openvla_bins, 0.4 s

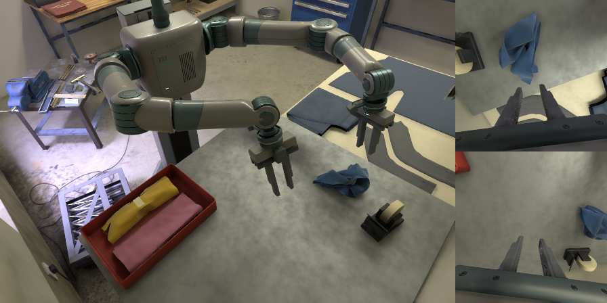R 168 109 877, 29 81 51, 89 -43 18, 37. L 493 -17 1036, 16 75 65, -47 -52 72, 41. Base. Camera 887, -5 -68 -73

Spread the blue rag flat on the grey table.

128 128 128 128 128 128 74 136 129 131 126 119 122 76 128 128 128
